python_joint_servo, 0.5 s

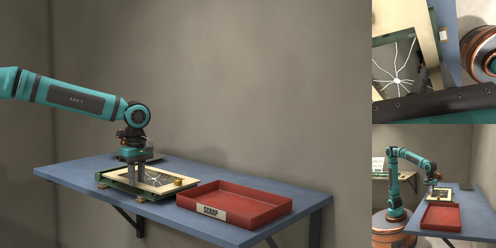R joints 23 0 106 0 74 -122, 597 -231 50, 0 0 -100, -99 -15 0, 27. Base. Camera -182 -1445 492, 62 76 -17, 78 -63 1
arm.servo_j([0.405, -0.005, 1.857, -0.004, 1.287, -2.128])
arm.gripper.move(0.027)
base.move(0.000, 0.000, 0.000)

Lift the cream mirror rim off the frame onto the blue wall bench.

arm.servo_j([0.404, -0.016, 1.820, 0.003, 1.311, -2.119])
arm.gripper.move(0.000)
